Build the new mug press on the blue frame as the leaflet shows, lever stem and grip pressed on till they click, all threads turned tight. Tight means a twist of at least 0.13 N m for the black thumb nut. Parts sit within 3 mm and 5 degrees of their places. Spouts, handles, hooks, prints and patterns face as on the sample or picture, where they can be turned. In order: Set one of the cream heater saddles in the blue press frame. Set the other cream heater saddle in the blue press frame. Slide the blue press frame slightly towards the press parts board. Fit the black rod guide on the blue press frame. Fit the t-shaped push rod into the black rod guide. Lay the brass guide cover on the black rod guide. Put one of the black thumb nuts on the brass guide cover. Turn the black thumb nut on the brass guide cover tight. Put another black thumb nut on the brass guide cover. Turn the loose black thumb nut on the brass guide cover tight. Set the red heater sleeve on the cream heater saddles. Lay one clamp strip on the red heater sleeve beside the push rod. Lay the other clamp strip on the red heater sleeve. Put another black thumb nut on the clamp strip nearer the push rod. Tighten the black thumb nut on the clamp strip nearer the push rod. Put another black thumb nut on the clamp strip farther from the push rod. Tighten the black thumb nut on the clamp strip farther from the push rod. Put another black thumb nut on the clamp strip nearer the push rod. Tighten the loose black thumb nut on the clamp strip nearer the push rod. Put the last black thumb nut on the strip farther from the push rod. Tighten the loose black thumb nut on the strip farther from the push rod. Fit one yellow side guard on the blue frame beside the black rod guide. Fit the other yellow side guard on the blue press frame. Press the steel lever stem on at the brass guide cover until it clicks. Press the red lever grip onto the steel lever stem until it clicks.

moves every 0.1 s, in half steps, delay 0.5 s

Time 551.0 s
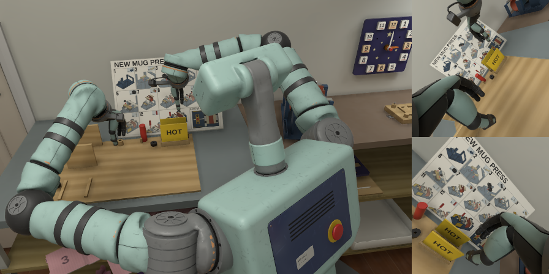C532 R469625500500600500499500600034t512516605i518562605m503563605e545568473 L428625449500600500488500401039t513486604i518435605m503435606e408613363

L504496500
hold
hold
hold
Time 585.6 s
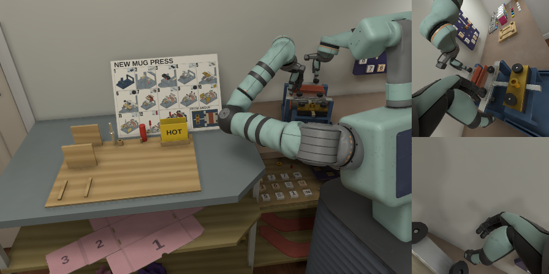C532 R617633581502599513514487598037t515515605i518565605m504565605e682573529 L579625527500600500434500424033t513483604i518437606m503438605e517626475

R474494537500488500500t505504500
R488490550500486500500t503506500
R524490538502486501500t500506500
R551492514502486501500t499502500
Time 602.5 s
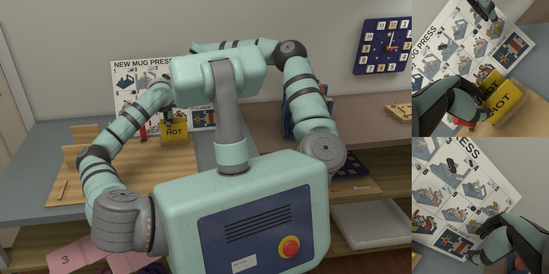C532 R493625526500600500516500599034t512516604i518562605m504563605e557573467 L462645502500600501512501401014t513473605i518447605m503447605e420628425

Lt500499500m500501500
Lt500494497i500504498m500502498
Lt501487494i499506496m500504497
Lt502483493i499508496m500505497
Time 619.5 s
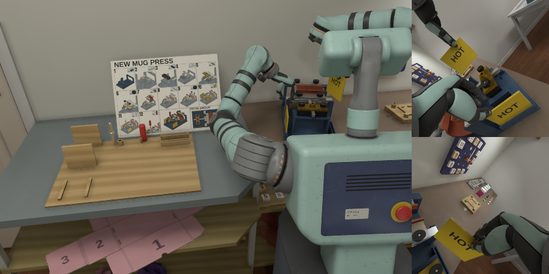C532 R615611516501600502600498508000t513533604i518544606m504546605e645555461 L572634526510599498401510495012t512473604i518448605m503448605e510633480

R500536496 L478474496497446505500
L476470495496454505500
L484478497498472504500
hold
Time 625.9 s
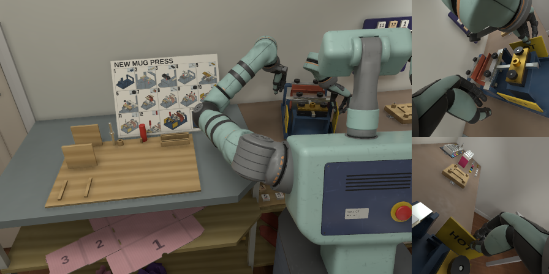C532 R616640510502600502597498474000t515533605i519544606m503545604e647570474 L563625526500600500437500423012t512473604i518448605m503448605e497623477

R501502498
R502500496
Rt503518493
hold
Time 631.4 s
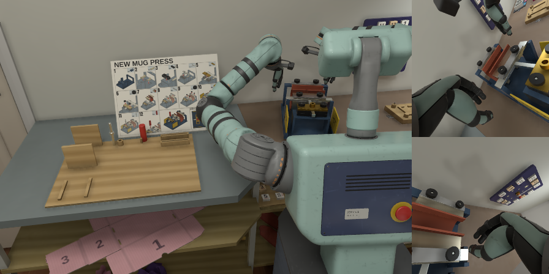C532 R613623542497600497565504576013t513527604i518552605m503552605e653569472 L563625535500600499464499407024t512478604i518443605m503442605e501619479

hold
hold
hold
L503498499
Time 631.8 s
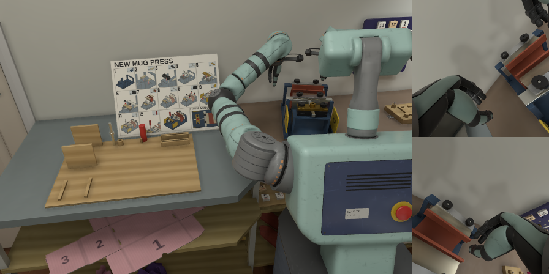C532 R613625554501600499533501594013t513527604i518552605m503552605e656574475 L563625546500600499501499400024t512478604i518443605m503442605e509614482

hold
hold
hold
B497503502
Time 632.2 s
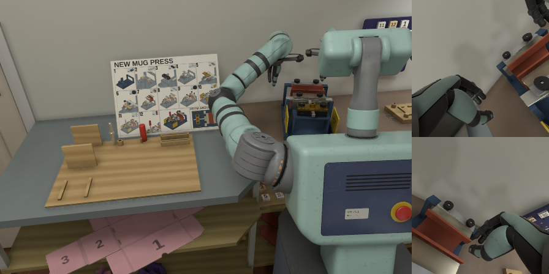C532 R613625553500600500533500595013t513527604i518552605m503552605e656575475 L563625546500600500502500400024t512478604i518443605m503442605e510614482

B488511506
B476520511
B466528516
B463531518
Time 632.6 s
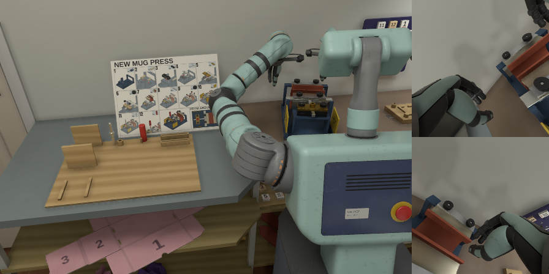C532 R613625554500600500533500595013t513527604i518552605m503552605e656575475 L563625546500600500502500400024t512478604i518443605m503442605e510614482

B465530517
B473523513
B485513507
B496506504
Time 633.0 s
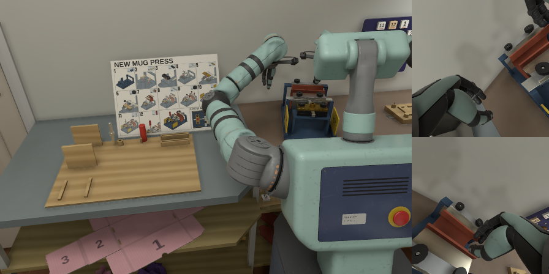C532 R603626548500600499530501595013t513527604i518552605m503552605e650574471 L554626539500600499505499400024t512478604i518443605m503442605e503614475

B501510506
B503521511
B503533517
B503543523
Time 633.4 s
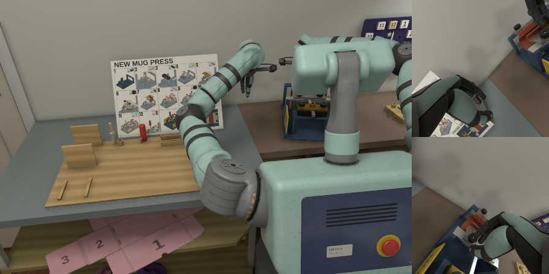C532 R582624532501600500526499597013t513527604i518552605m503552605e633575459 L533625521501600500509500400024t512478604i518443605m503442605e487614456

R488492492 B503551528
B503557531
B503561533
B504563534
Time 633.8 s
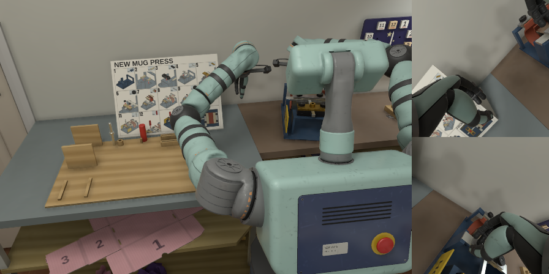C532 R574626534499600499523501597013t513527604i518552605m503552605e625575459 L525626522499600500512500401024t512478604i518443605m503442605e479614453

B504564534
B503562533
B503557531
B503551528
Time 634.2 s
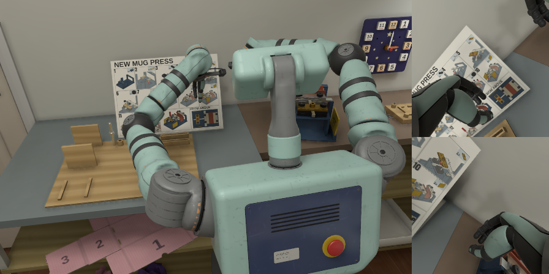C532 R533625532500600500515500599013t513527604i518552605m503552605e594575462 L485625515500600500521500402024t512478604i518443605m503442605e449614444

B503543524
B502533519
B501523513
B501512506
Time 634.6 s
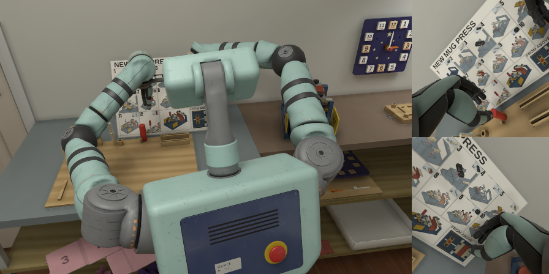C532 R486625525500600500504500600013t513527604i518552605m503552605e555575463 L440626504500600500531500405024t512478604i518443605m503442605e413614429

hold
hold
hold
hold
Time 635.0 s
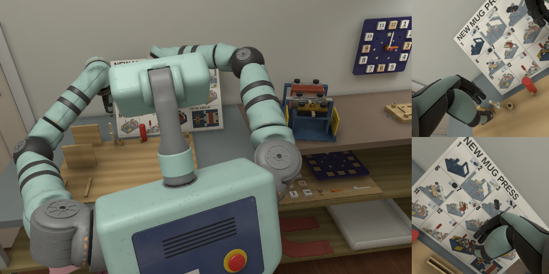C532 R457625518501600500497500600013t513527604i518552605m503552605e528575461 L413626494501600500537500407024t512478604i518443605m503442605e388614416

hold
hold
hold
hold
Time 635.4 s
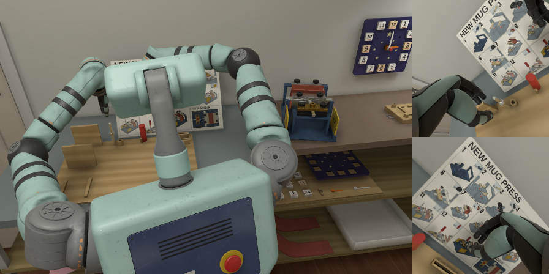C532 R456625518500600500497500600013t513527604i518552605m503552605e524575460 L412625493500600500538500407024t512478604i518443605m503442605e385614414

hold
L499500502
L492512527500494500500
L486526551500490500500
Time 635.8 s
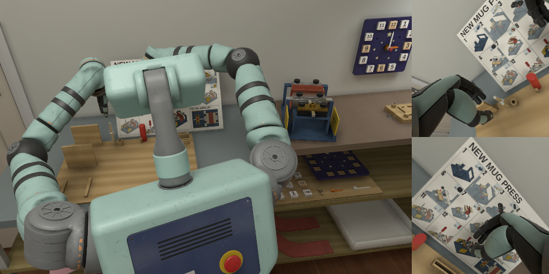C532 R455625518500600500497500600013t513527604i518552605m503552605e524575460 L411625493500600500538500407024t512478604i518443605m503442605e384614414

L487540547500490500500
L493546530502492501500
L497530512
L500506500502498501500
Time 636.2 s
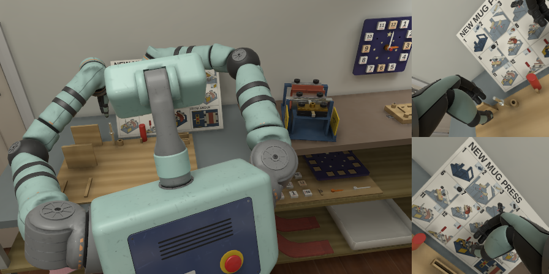C532 R455625518500600500497500600013t513527604i518552605m503552605e524575460 L411626495500600500538500408024t512478604i518443605m503442605e385614414

hold
hold
L499498497
hold
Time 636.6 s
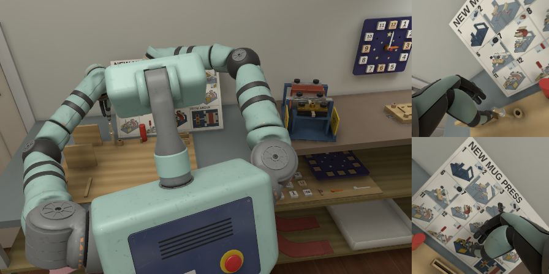C532 R455625518500600500497500600013t513527604i518552605m503552605e524575460 L408635504500600499544499410024t512479604i518443605m503442605e391616418

L499506497
L501522498
L501536498
L501544498
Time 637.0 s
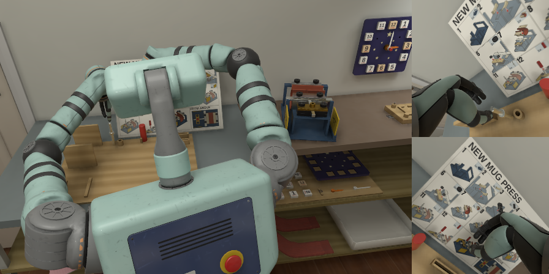C532 R455625518500600500497500600013t513527604i518552605m503552605e524575460 L408636504500600500545500411024t512479604i518443605m503442605e391617418

L500542496
L500534496
L500522496
hold
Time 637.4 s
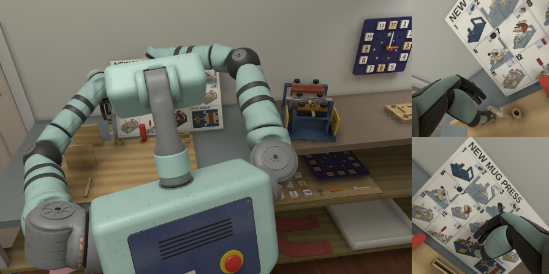C532 R455625518500600500497500600013t513527604i518552605m503552605e524575460 L408640504500600500545500411024t512479604i518443605m503442605e391619418

L501498498
hold
hold
L502496496
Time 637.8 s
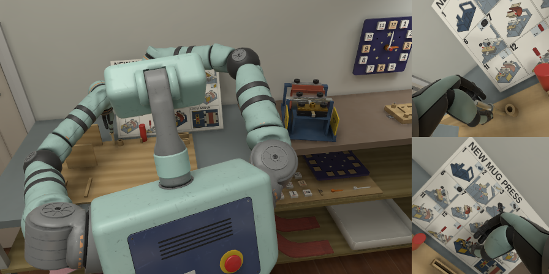C532 R455625518500600500497500600013t513527604i518552605m503552605e524575460 L408649504500600500545500411024t512479604i518443605m503442605e390624417

Lt501497500i500503500m500503500
Lt501495500i500505500m500505500
Lm500505500
Lt500496500i500505500m500505500
Lt500497500i500505500m500505500
Lt500497500i500505500m500505500
